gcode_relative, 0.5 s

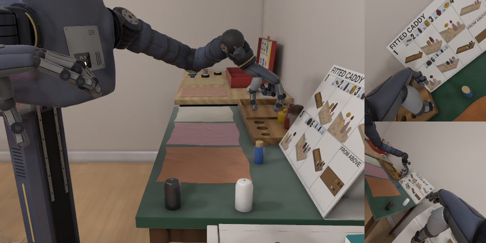R 359 -341 1032, 29 41 -87, 50 71 50, 96, tips 15 -12 123, 21 106 124, 4 106 125, -13 107 122, -28 104 102. L 525 311 897, 0 0 -100, -95 -30 0, 44, tips 15 -17 125, 24 -76 126, 6 -76 126, -10 -40 66, -21 -39 60. Base. Camera 715 -664 1150, -42 86 -29, 90 43 -3

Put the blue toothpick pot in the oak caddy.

T2 G91 G1 X4.6 Y-74.0 Z-31.8 A0.1 B0.0 C-5.0 S43.7
